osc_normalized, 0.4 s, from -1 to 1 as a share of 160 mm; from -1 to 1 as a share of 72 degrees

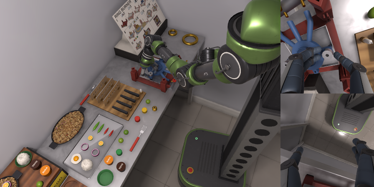R 215 -283 867, 1 0 -100, -35 94 -1, 126, tips 0 -74 145, 12 73 147, -12 73 146. L 505 -154 939, -10 -13 -99, 59 79 -16, 32, tips 0 25 146, 12 -24 147, -12 -24 147. Base. Camera 180 736 2011, 25 -54 -80, -95 -31 -9

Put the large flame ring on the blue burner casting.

[0.000, 0.000, 0.000, 0.000, 0.000, 0.000, -1.00, 0.000, 0.000, 0.000, 0.000, 0.000, 0.000, 0.000, 0.000, 0.000, -0.013, -0.008, 0.003, -0.001, 0.000, 0.657, 0.49, 0.000, 0.000, 0.000, 0.000, 0.000, 0.000, 0.000, 0.000, 0.000, 0.000, 0.000, 0.000]
